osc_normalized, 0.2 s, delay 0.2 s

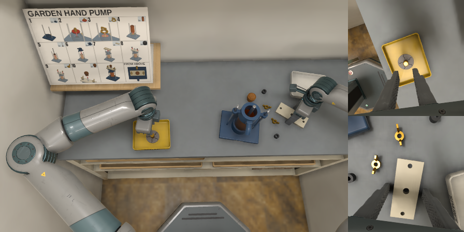R 612 -373 814, 0 0 -100, 80 -60 0, 75. L 530 252 936, 0 0 -100, 98 -18 0, 32. Base. Camera 208 165 1916, 35 -1 -94, -2 -100 0

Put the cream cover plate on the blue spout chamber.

[0.000, 0.000, 0.000, 0.000, 0.000, 0.000, 0.32, 0.000, 0.000, 0.000, 0.000, 0.000, 0.000, 0.51, 0.000, 0.000, 0.000]
